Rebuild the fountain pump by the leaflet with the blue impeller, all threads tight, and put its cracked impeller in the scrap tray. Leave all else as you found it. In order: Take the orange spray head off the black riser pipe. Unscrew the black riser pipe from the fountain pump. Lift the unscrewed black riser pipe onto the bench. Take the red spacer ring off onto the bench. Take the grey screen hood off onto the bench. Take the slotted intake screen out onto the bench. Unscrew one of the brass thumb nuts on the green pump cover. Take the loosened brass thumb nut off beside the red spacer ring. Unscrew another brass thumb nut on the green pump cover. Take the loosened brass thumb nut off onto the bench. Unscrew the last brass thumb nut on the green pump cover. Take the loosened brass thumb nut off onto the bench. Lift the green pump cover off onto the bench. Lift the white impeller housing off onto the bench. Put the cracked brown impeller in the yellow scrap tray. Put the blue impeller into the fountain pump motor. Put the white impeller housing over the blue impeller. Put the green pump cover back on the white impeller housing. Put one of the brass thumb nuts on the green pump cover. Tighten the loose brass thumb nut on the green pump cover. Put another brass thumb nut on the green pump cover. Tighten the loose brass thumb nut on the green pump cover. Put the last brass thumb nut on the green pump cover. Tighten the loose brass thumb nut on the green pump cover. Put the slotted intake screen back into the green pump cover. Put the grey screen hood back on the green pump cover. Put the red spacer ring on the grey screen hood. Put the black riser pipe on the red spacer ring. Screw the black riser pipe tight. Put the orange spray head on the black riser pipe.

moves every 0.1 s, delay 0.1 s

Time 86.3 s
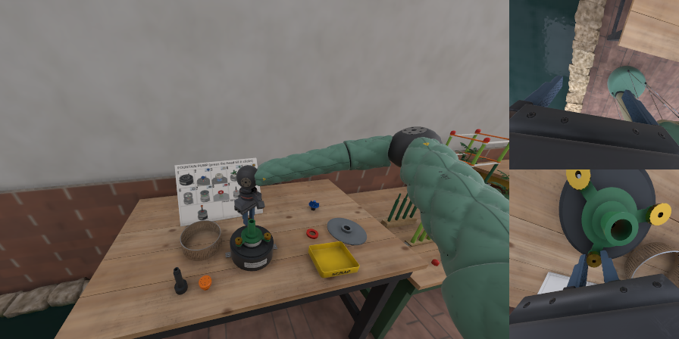C526 R496639401500600500431500428025e613544371 L344582280500600500598500522110e320576166

R501496499
R501500500500504500500
R501501500500523500500
R501500500500543500500
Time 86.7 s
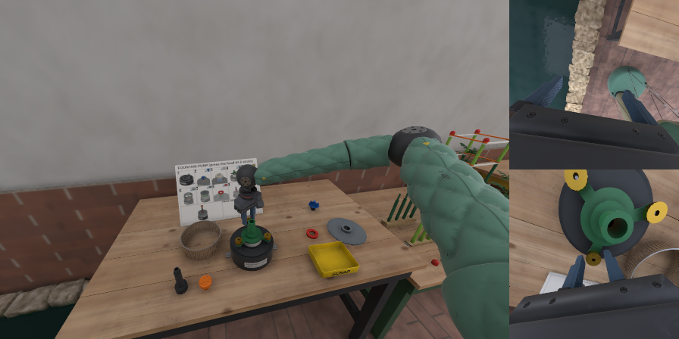C526 R496638402500600500426500433036e613544372 L344582280500600500598500522110e320576167

R501499499500551500500e494498502
R501498499500554500500
R501498499500553500500e495498502
R502500499500553500500
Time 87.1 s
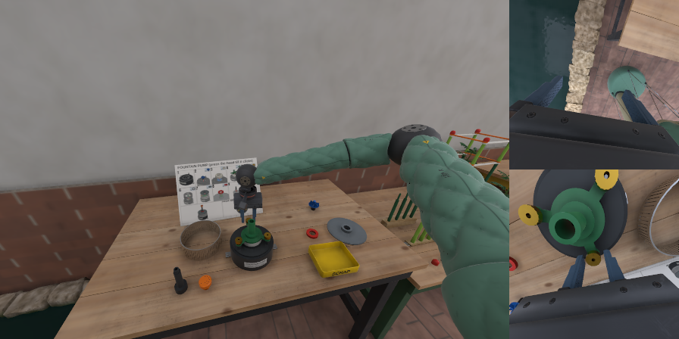C526 R495637401501600500400501504036e612543372 L344581280500600500598500522110e320575167

R502500499500553500500e494498502
R501500499500554501500
R500498499500555501500e496497501
R501498499500552500500
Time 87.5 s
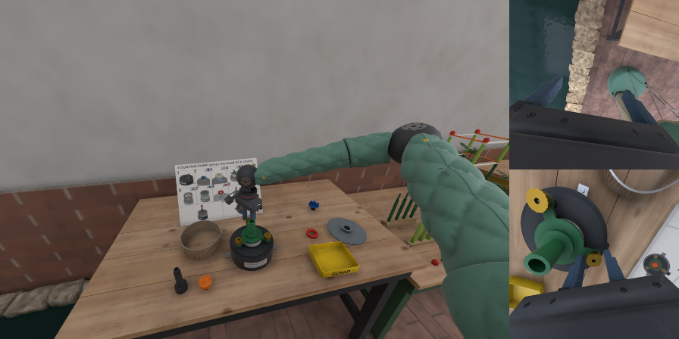C526 R496638401500600499435500576036e612542372 L344581280500600500598500522110e320575167

R501498499500553500500
R501499499500554500500e494497502
R502499499500554500500
R501499500500554500500e493496502
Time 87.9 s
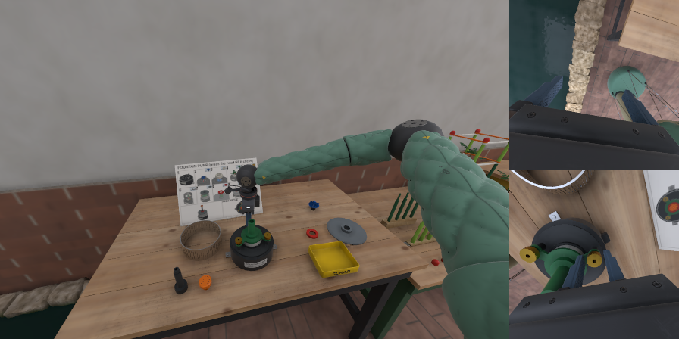C526 R496638401500600499501501600036e611540371 L344581280500600500598500522110e320575167

R501500500500553500500
R501498499500554500500
R501498499500553500500e492495502
R501499500501553500500
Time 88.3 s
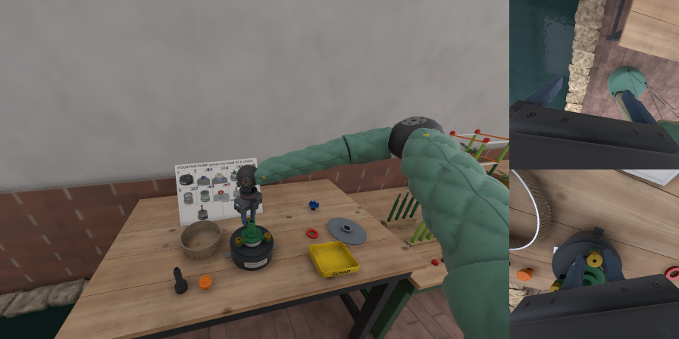C526 R496638401499600499574501568036e611538371 L344581280500600500598500522110e320575167

R501499500501553500500
R502499499500554500500e492496502
R501499499500554500500
R501498499500553500500e491495502
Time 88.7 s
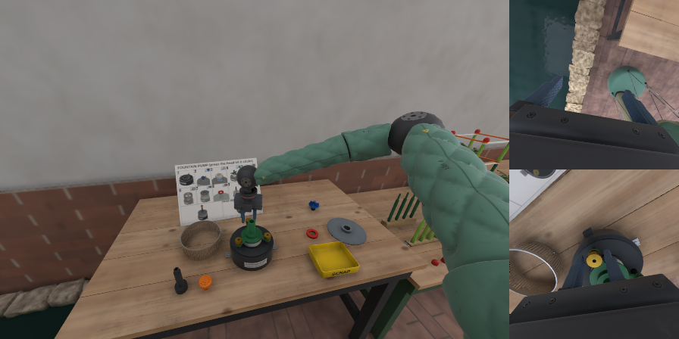C526 R496638401500600501598500482036e609535371 L344582280500600500598500522110e320576167

R501499499500552500500
R501499499500553500500e492495502
R501499499500553500500
R501498500500550500500e492495502
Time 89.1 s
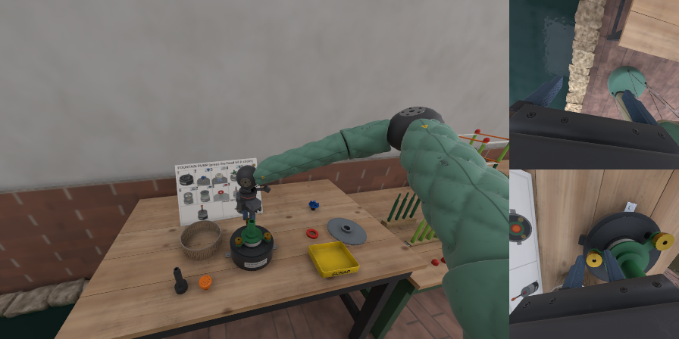C526 R496639401500600500555500416036e607532371 L344582280500600500598500522110e320576167

R502499500500531500500
R502499499500511500500
R501499499
R501498499500500501464
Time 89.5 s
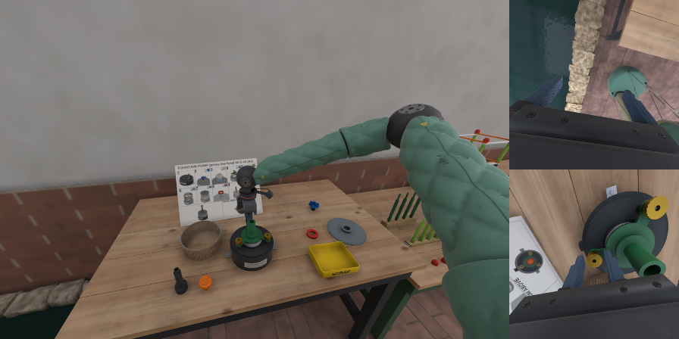C526 R496639401501600500519500402036e606530371 L344582280500600500598500522110e320576167

hold
R501499499
hold
R501499499500496500500
